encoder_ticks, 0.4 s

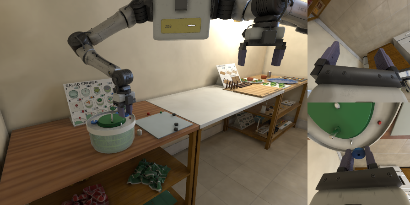R joints 47 51 -93 111 49 -67 13, 355 -243 195, 0 0 -100, -83 56 0, 33. L joints 59 56 -64 119 75 -98 58, 445 270 445, 0 0 -100, 0 100 0, 94. Torso joints 632. Base. Camera 1057 27 498, -93 -17 -32, -18 98 -1
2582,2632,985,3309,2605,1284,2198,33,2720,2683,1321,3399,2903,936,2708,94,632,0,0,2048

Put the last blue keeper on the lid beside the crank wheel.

2596,2650,989,3288,2630,1299,2145,0,2720,2683,1321,3399,2902,936,2708,94,632,0,0,2048
